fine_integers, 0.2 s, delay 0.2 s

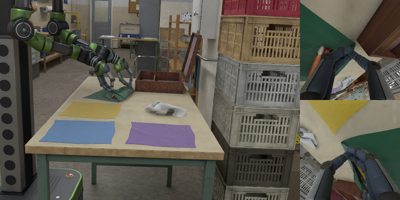R 446 -128 914, 46 -13 -88, -74 49 -46, 0, tips 0 -4 145, 12 1 147, -12 2 147. L 525 93 903, 46 -15 -88, 84 39 38, 0, tips 0 7 146, 12 -4 147, -12 -3 148. Base. Camera 666 -1804 1286, -1 97 -25, 100 2 5
44634,-12780,91380,-13463,23950,-4961,0,0,-375,14514,1151,134,14659,-1151,183,14724,52450,9264,90319,15021,21865,1972,0,0,679,14583,1151,-444,14748,-1151,-297,14767,0,0,0

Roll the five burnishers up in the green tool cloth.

43700,-12463,89617,-13240,23444,-5566,0,0,1115,13743,1151,-968,14109,-1151,-1126,14085,51506,9643,89053,14611,21283,2209,0,0,-949,13723,1151,1012,14047,-1152,1141,14071,8,7,1
